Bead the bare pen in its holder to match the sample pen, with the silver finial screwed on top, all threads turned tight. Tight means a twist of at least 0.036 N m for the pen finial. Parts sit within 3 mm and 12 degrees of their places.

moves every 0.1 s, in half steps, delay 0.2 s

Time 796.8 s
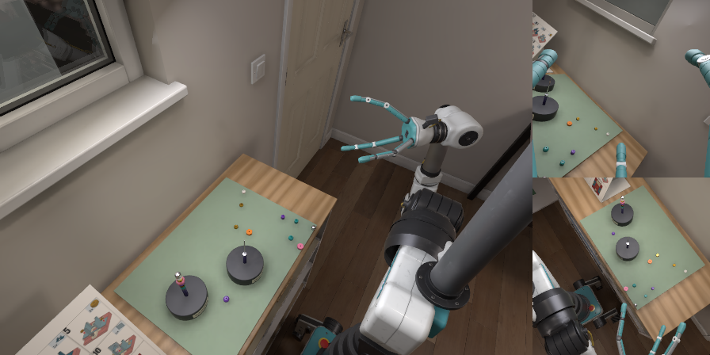C549 R563630403400507496497506600175t500404700i583548700m417548700e643713405

R500498496
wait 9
R502494496t500506500i495497500m505497500
Rt500512500i490494500m510494500
Rt500512500i490494500m510494500
Rt500511500i491495500m509495500
R499496497t500511500i490495500m510495500
Rt500511500i491495500m509495500
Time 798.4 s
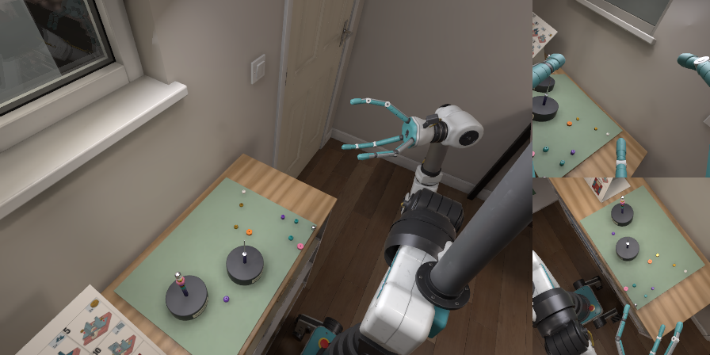C549 R564629403400507496497506600156t500416700i573542700m427542700e643712406

Rt500511500i491495500m509495500
Rt500511500i491494500m509494500
Rt500511500i491494500m509494500
Rt500511500i490494500m510494500
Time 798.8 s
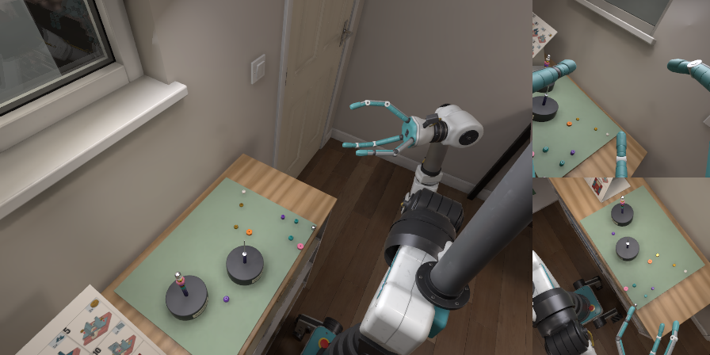C549 R563629403400507496497506600128t500430700i562536700m438536700e643712406

R501496494t500511500i490495500m510495500
R502496492t500511500i490495500m510495500
Rt500512500i490494500m510494500
R501496494t500512490i490494496m510494496
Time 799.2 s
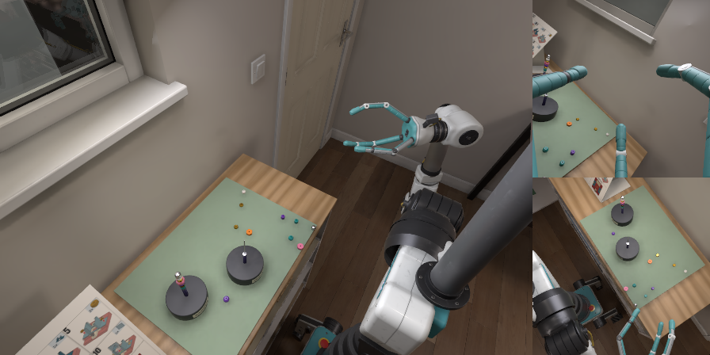C549 R563629403400507496497506600099t500446700i549528700m451528700e643712406

Rt500512479i490494486m510494486
Rt500512471i490494475m510494475
Rt500511480i490494474m510494474
Rt500511490i491495483m509495483
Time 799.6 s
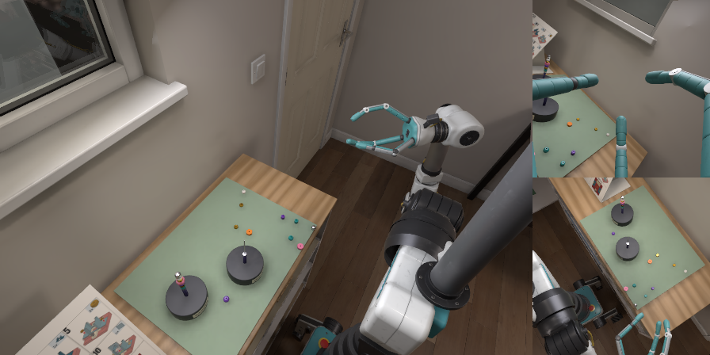C549 R564629403400507497497506600065t500463688i534520694m466520694e644712406

Rt500509498i492495494m508495494
Ri494497499m506497499
Rt500501499i499500499m501500499
R502494496t500505497i495497497m505497497
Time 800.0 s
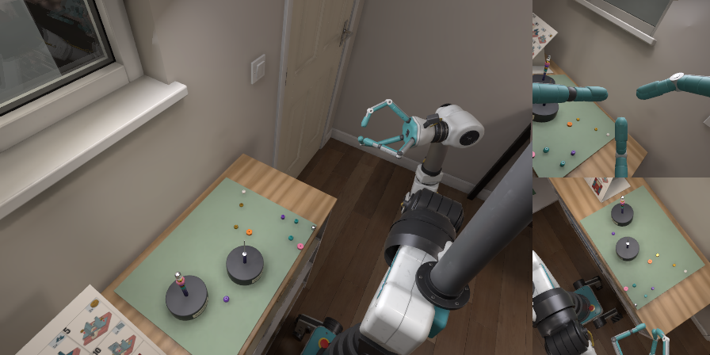C549 R564629403400507496497506600035t500478668i521512668m479512668e644712406

R502488496t500501500i499499500m501499500e485496504
R502474496t500499501e476484509
R503460495502500501500e469470510
R503446495e471456511
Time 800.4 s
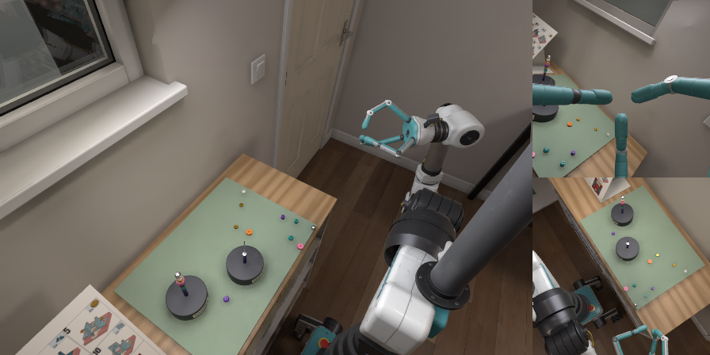C549 R564628403400507496497506600024t500482666i516509666m484509666e643711406

R503434495e475442515
R500428496e482436516
R499432497e484438510
R499436497e484444506
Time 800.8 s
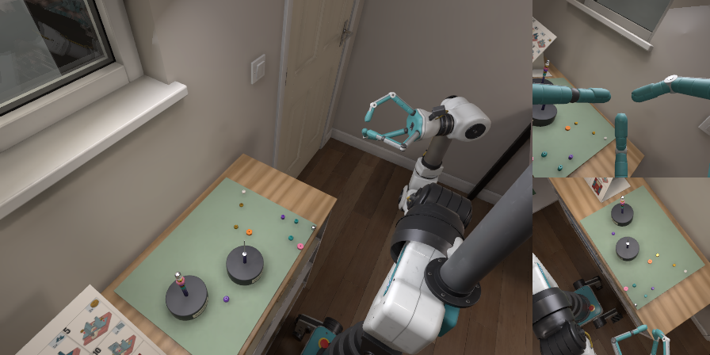C549 R564621402400507496497505600027t500480667i517510667m483510667e639705409

R500440496e484446501
R499440497e487446500
R499442497e486450498
R499442497e487448499
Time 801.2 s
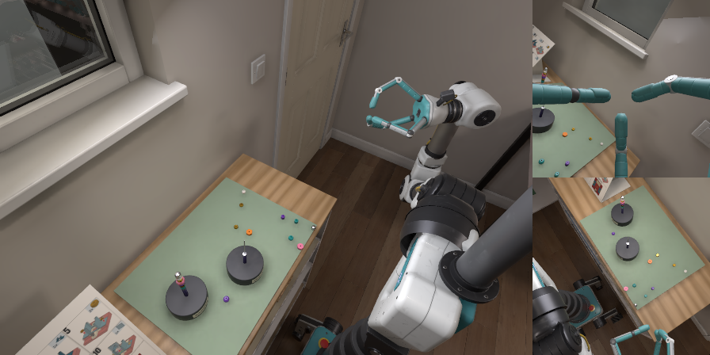C549 R564611402400507496497505600027t500480667i517510667m483510667e637694411

R500444496e486450496
R500444496e488450497
R499444497e487450499
R499444497e489450499
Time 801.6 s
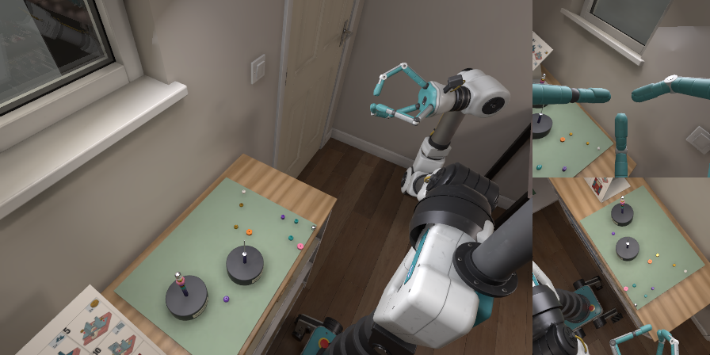C549 R564602403400507496497505600027t500480667i517510667m483510667e635685412

R499444497e489450499
R499444497e487450499
R500442496e487450500
R499446497e486452498
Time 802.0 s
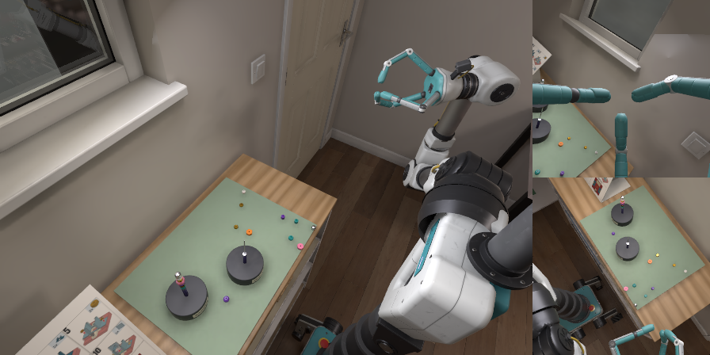C549 R564594403400507496497505600027t500480667i517510667m483510667e634677412

R500448496e484454497
R499456497e480460491
R500466496e478470490
Re482484492
